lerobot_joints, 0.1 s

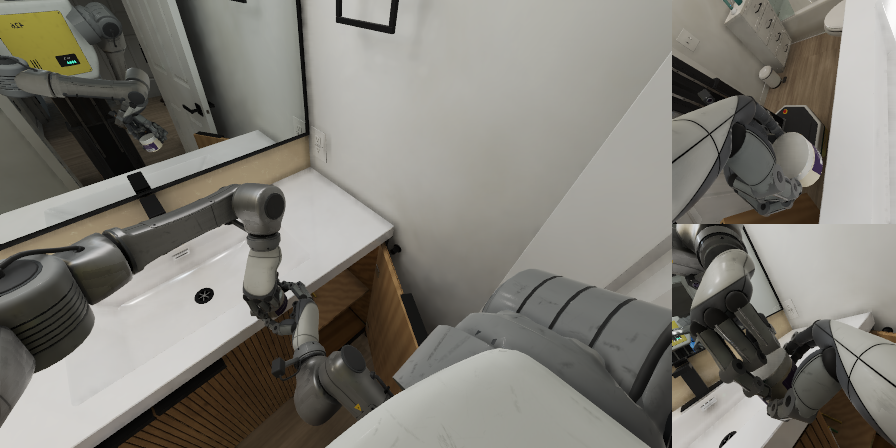R joints -30 -1 -20 132 119 34 -65, 468 -164 507, 90 25 -37, 36 -89 27, 61, tips 12 13 134, 26 90 136, 7 89 135, -11 47 60. L joints 82 0 -83 56 -82 100 23, 473 -156 536, 7 -18 -98, 66 -72 18, 43, tips 12 -10 134, 16 -90 136, 7 -47 80, -11 -44 71. Torso joints 844. Camera 117 -55 1101, 54 -46 -70, -65 -76 0
{"right_j1.pos": -29.7, "right_j2.pos": -1.2, "right_j3.pos": -20.4, "right_j4.pos": 131.6, "right_j5.pos": 119.0, "right_j6.pos": 34.3, "right_j7.pos": -65.5, "right_grip.pos": 58, "right_thumb_x.pos": 12.4, "right_thumb_y.pos": 12.7, "right_thumb_z.pos": 134.1, "right_index_x.pos": 26.0, "right_index_y.pos": 90.3, "right_index_z.pos": 135.6, "right_middle_x.pos": 7.4, "right_middle_y.pos": 88.7, "right_middle_z.pos": 134.6, "right_ring_x.pos": -11.1, "right_ring_y.pos": 47.1, "right_ring_z.pos": 60.3, "left_j1.pos": 82.4, "left_j2.pos": 0.3, "left_j3.pos": -83.3, "left_j4.pos": 56.5, "left_j5.pos": -81.8, "left_j6.pos": 99.7, "left_j7.pos": 22.5, "left_grip.pos": 41, "left_thumb_x.pos": 11.8, "left_thumb_y.pos": -9.5, "left_thumb_z.pos": 134.1, "left_index_x.pos": 16.3, "left_index_y.pos": -90.4, "left_index_z.pos": 135.5, "left_middle_x.pos": 6.6, "left_middle_y.pos": -46.7, "left_middle_z.pos": 79.9, "left_ring_x.pos": -10.9, "left_ring_y.pos": -43.7, "left_ring_z.pos": 71.4, "t1.pos": 844.3}

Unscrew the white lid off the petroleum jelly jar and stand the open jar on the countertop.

{"right_j1.pos": -29.7, "right_j2.pos": -1.2, "right_j3.pos": -20.4, "right_j4.pos": 131.6, "right_j5.pos": 119.0, "right_j6.pos": 34.3, "right_j7.pos": -65.5, "right_grip.pos": 44, "right_thumb_x.pos": 16.4, "right_thumb_y.pos": 52.7, "right_thumb_z.pos": 124.1, "right_index_x.pos": 24.1, "right_index_y.pos": 69.8, "right_index_z.pos": 132.7, "right_middle_x.pos": 6.0, "right_middle_y.pos": 71.1, "right_middle_z.pos": 130.8, "right_ring_x.pos": -11.1, "right_ring_y.pos": 47.2, "right_ring_z.pos": 60.4, "left_j1.pos": 82.4, "left_j2.pos": 0.4, "left_j3.pos": -83.4, "left_j4.pos": 56.5, "left_j5.pos": -81.8, "left_j6.pos": 99.7, "left_j7.pos": 22.6, "left_grip.pos": 38, "left_thumb_x.pos": 11.8, "left_thumb_y.pos": -13.6, "left_thumb_z.pos": 134.0, "left_index_x.pos": 16.8, "left_index_y.pos": -83.5, "left_index_z.pos": 135.0, "left_middle_x.pos": 6.6, "left_middle_y.pos": -46.7, "left_middle_z.pos": 80.0, "left_ring_x.pos": -10.9, "left_ring_y.pos": -43.7, "left_ring_z.pos": 71.5, "t1.pos": 844.3}
